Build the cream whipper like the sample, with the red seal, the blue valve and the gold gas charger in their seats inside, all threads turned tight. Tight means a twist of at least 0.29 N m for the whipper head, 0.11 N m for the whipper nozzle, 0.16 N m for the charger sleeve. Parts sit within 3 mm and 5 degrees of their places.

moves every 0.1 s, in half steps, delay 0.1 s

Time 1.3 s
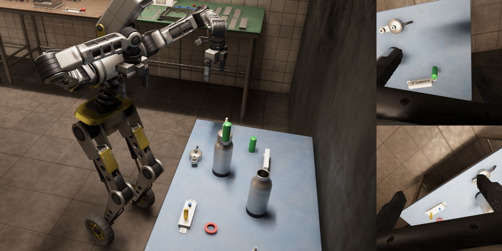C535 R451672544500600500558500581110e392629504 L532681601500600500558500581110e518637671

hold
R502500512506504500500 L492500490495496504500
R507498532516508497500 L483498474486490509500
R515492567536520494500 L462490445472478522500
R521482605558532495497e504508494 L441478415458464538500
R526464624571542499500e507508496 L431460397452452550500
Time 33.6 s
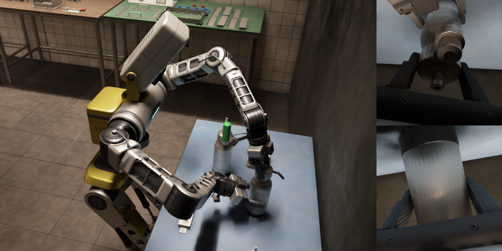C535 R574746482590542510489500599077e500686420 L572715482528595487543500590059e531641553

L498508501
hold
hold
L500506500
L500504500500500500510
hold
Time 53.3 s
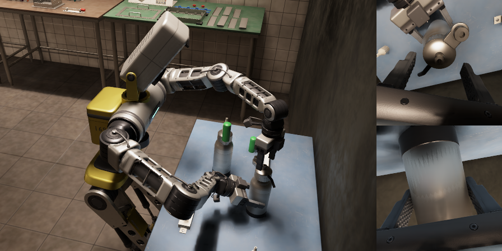C535 R573746482590542510490500599077e500686420 L571704482500600500550500587069e532652543

L500500500500386500500
L500500500500384500500
L500500500500384500500
L500500500500384500500
L500500500500384500500
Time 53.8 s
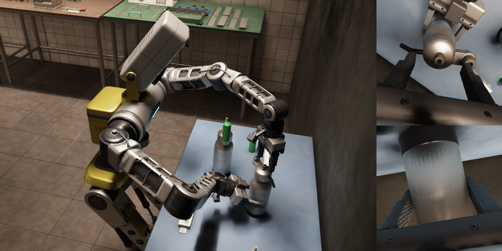C535 R573746482590542510490500599077e500686420 L571704482500600500448500586069e532651542

L500504500500386500500
L500520500500386500500
L500542500500388500500
L500560500500404500500
L501566502500426500500
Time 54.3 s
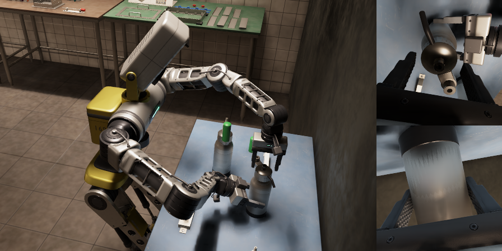C535 R573746482590542510490500599077e500686420 L571712482500600500400500502069e533653542

L501544502499458498500e503506503
hold
L497498499500498500500
hold
hold
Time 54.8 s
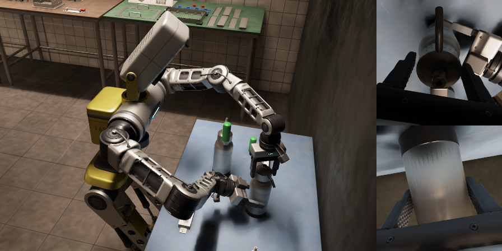C535 R573746482590542510490500599077e500686420 L571718482500600500401500483069e533654543

hold
L500500500500500500460
L500500500500500500460
L500500500500500500460
L500500500500500500490
L500500500500526500490
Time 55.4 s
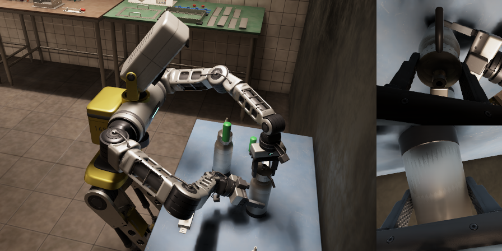C535 R573746482590542510490500599077e500686420 L571718482500600500401500483059e533654543

L500502500500572500490
L500502500500604500500
L500502500500614500500e504506505
L500502500500616500500
L500502500500618500500
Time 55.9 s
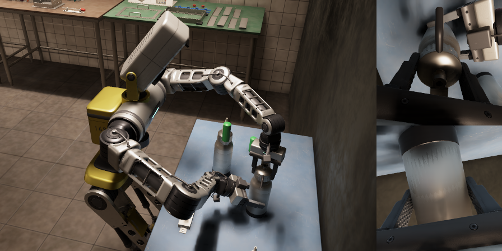C535 R573746482590542510490500599077e500686420 L571718482500600500424500565059e535656544

L500502500500618500500e506510504
L500502500500616500500
L500502500500616500500e503506503
L500502500500616500500
L500502500500616500500
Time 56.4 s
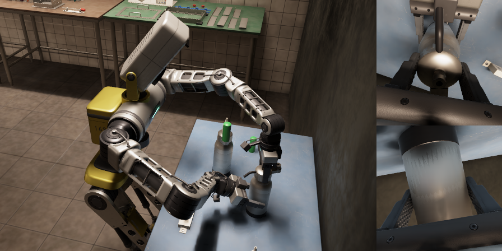C535 R573746482590542510490500599077e500686420 L571718482500600500522500597059e536659545

L500502500500616500500e504508501
L500502500500616500500
L500502500500616500500
L500502500500616500500e502504499
L500502500500616500500
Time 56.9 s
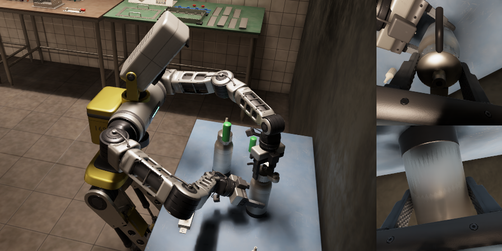C535 R573746482590542510490500599077e500686420 L571718482500600500596500527059e537661546

L500502500500616500500
L500502500500618500500
L500502500500618500500e501504502
L500502500500616500500
L500502500500616500500
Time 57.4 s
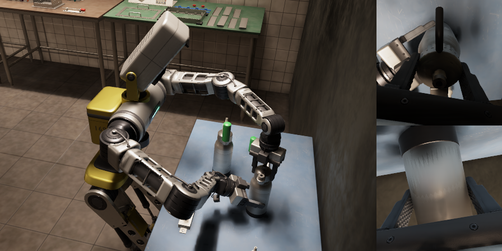C535 R573746482590542510490500599077e500686420 L571718482500600500576500435059e537663546

L500502500500616500500
L500502500500616500500e500502500
L500502500500616500500
L500502500500610500500
L500500500500600500500
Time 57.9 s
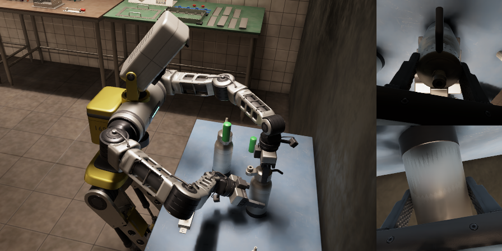C535 R573746482590542510490500599077e500686420 L571718482500600500470500404059e538665546

L500500500500586500500
L500500500500570500500e499500503
L500500500500554500500
L500500500500542500500
L500500500500530500500
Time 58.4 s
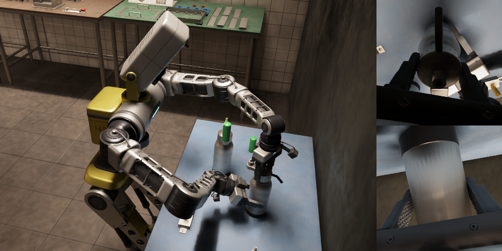C535 R573746482590542507492500600076e501687420 L571718482500600500424500435059e538666546

L500500500500520500500
hold
hold
L500500500500504500510
hold
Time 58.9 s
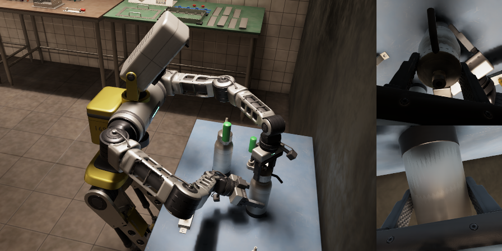C535 R573746482590542508491500600076e500687420 L571718482500600500420500440061e538666545

hold
hold
hold
hold
R500498500500500500532
hold
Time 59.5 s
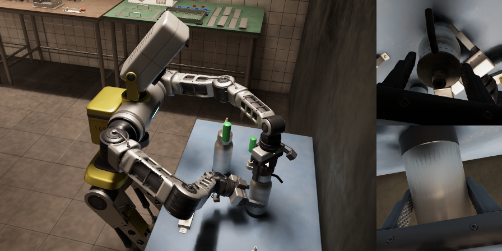C535 R573746482590542510489500599078e500686420 L571718482500600500419500442070e538666545

hold
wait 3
L498498501
L498486501
L500468500
L500444500
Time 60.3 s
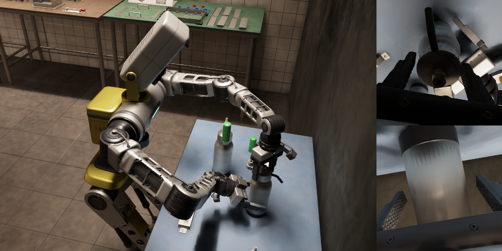C535 R573746482590542510489500599108e500686420 L571716482500600500419500442070e537664545

R497500499 L501428502496494501505e490462497
R487494498 L508432510483466506500e506462530
R470486498 L513448521471434514507
R447476495 L517478530462414526500
R428470493499500504484e476474472 L517504530459406535506
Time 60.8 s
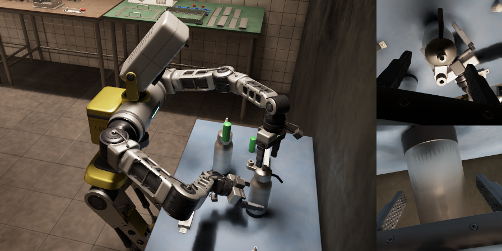C535 R569744482590542510489500599108e497685416 L573701485495599484442484420082e541659558

R401480494495500527500e475454471 L514524529461404545500
R379494497490498552463 L512532528463408553506
R373512499487496568500e489424493 L509540526468418555500e509552592
R375522501488496576500e501418508 L506546523475430555500
R376524503488496580477e505434515 L505554520476438559507
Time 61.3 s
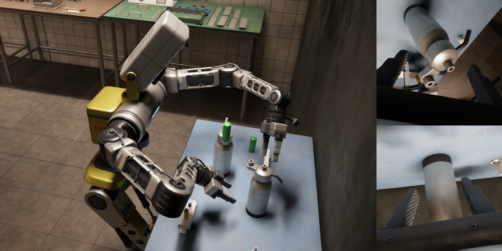C535 R540742481567574507487502599067e493669413 L576708492484581444531451419094e545672584

R374522503488494582500e503476508 L502566518475440568500
R377518504490494582490e505508502 L501580521477440574506
R398512504494494568500e508512506 L496594520477444582500
R429508503495496548500 L495596516479452579500
R465504502496498525500 L494578500485470556500
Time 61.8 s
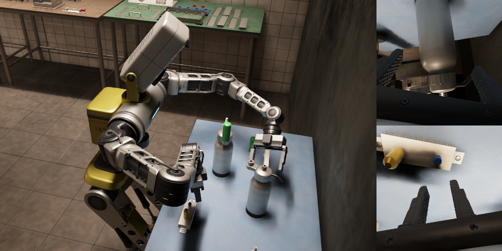C535 R510747481507600501481500598034e494667414 L576729498476552418591483463107e541695597

R489500499499498509500 L492548484491486530500
R497500499 L492522484
hold
R501500502 L500500500500500500500
hold
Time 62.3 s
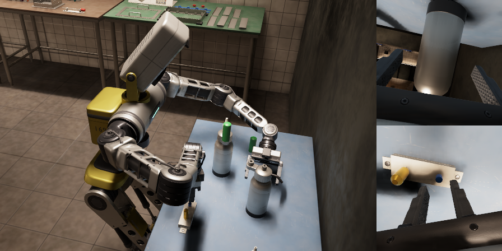C535 R507747481500600500480500598034e495667414 L575738496475542413596500473107e540701595

hold
R500504500
R499524498
R499544496
R499552498
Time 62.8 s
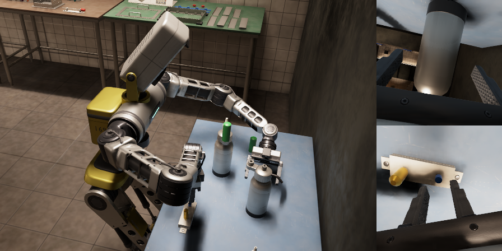C535 R507750481500600500480500598034e495670415 L575738496475542413596500473107e540701595

R500546500
R500526500
R500508500500502500466
hold
R500500500
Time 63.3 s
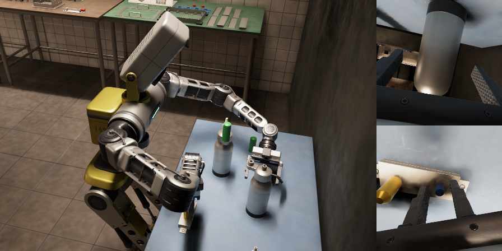C535 R507758481500600500480500598014e497675415 L575738496475542413596500473107e540701595

hold
R500496500
R500476500
R504452499
R522424497e489448498
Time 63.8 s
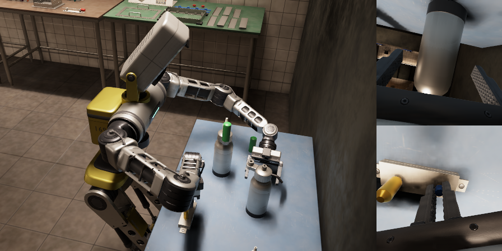C535 R507755481500600500480500598011e495672415 L575738496475542413596500473107e540701595

R543402496
R566394494
R580398493
R586398492
R588400491
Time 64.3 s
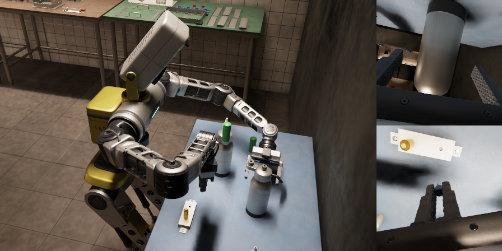C535 R522729480499600500480500598011e493658415 L575738496475542413596500473107e540701595

R590402492
R594408495e523464541
R600416501e531466553
R608426505e542476566
R613444510499500498500e549490576
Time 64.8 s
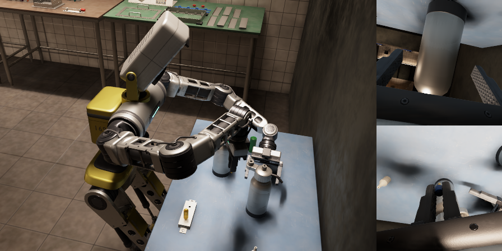C535 R548704479499600500480499598011e500650428 L575738496475542413596500473107e540701595

R613464514e553500585
R590486516
R563500512
R534504505
hold
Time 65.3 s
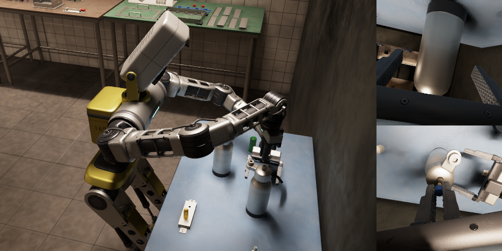C535 R571697482499600500480500598011e510651445 L575738496475542413596500473107e540701595

hold
hold
hold
R500506500
R500512500
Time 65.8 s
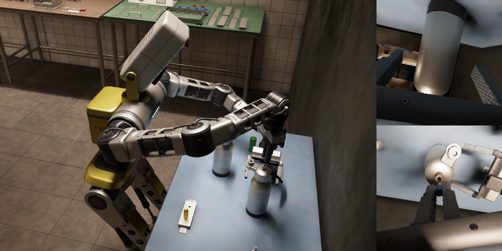C535 R571698482500600500480500598011e510651444 L575738496475542413596500473107e540701595

R500520500
R500524500
R500520500
R500514500
R500510500
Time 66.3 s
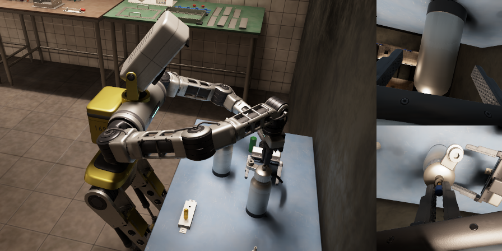C535 R571703482500600500480500598011e511654443 L575738496475542413596500473107e540701595

R500510500
hold
hold
hold
R500510500
R500518500
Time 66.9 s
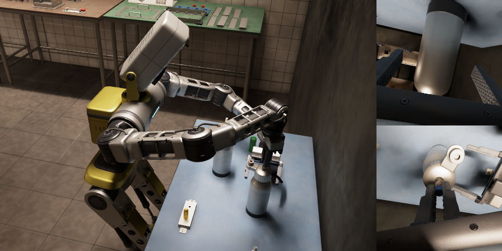C535 R571704482500600500480500598011e511654443 L575738496475542413596500473107e540701595

R500522500
R502522499
hold
R502516499
hold
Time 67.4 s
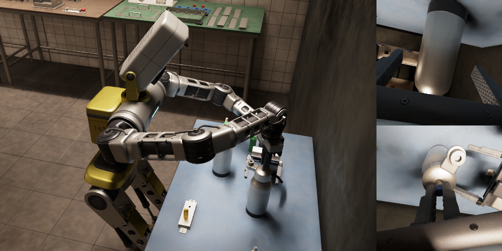C535 R571706482500600500480500598011e511656442 L575738496475542413596500473107e540701595

hold
R502510499 L496508482
R502504499500500500513 L491518463
L486526448
R500498500 L484528442
L486524446
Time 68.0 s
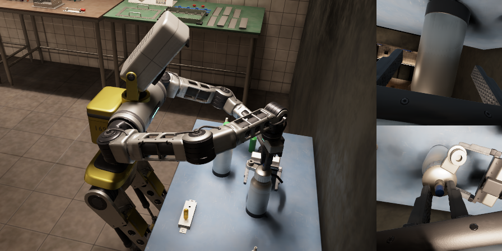C535 R571707482500600500480500598024e511656442 L573742487475542413596501473107e540704587

R500498500 L489522457
L494512477
L497502492499500498460
L500500500499500498460
L500500500500500500460
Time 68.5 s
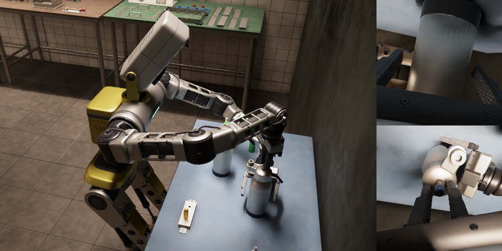C535 R571707482500600500480500598024e511656442 L570746480475542413596500473086e540706582

L500500500501500502460
R500498500 L500500500500500500490
R500484500 L498500501500500500490
R496470499500500500503e496480506 L500500500501500502490
R468476494500498500500e482476479
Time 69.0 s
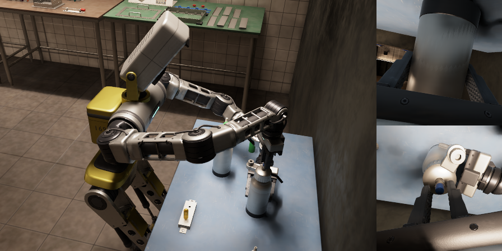C535 R571703482500600500480500598027e510654443 L571746480476542413596500473076e540706582

R438494485
R414526477500496500500
R400552475500496500504
R396566475501496502500e452518421
R394568475501496502503e451516432
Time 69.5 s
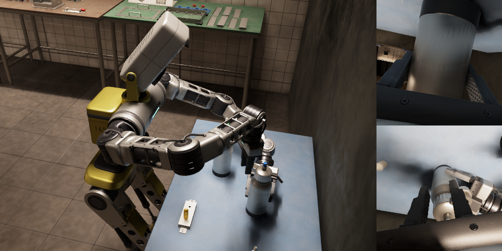C535 R549711477501600500477500597031e499654424 L571746480475542413596500473076e540706582

R394568475501496502500e449520437
R394568475501494502500e448524442
R394568475
R394566475498496501505
R399564476498496501500
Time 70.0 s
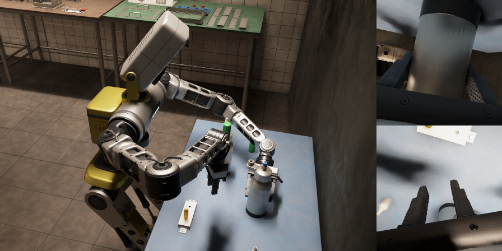C535 R520729470500600500473500596039e485661408 L571746480475542413596500473076e540706582

R406558478501496502500
R426546483501496502500
R452530489
R477514495
R493504498
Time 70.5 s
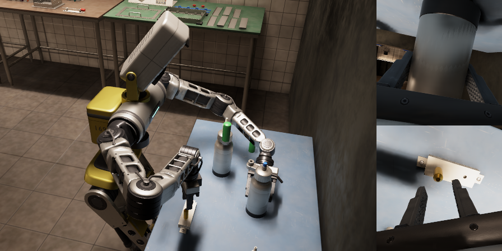C535 R503740466500600500471500596039e476667402 L571746480475542413596500473076e540706582

hold
hold
R501516497
R501532497e507510502
R501550497e512520504
R500558500e513526502
